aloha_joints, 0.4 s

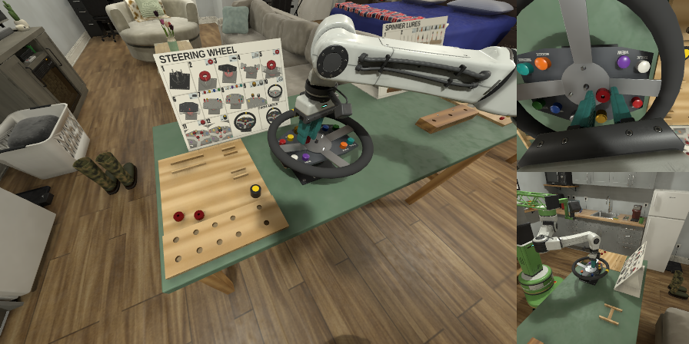R joints 62 89 -87 114 90 -93 43, 821 -116 112, 0 0 -100, -15 99 0, 30. Torso joints 378. Base. Camera 512 166 437, 58 -24 -78, -39 -92 0
[1.082, 1.559, -1.523, 1.983, 1.579, -1.620, 0.750, 0.32, 0.378, 0.000, 0.000, 0.000]

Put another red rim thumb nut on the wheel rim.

[1.066, 1.605, -1.452, 1.991, 1.650, -1.667, 0.784, 0.32, 0.378, 0.000, 0.000, 0.000]
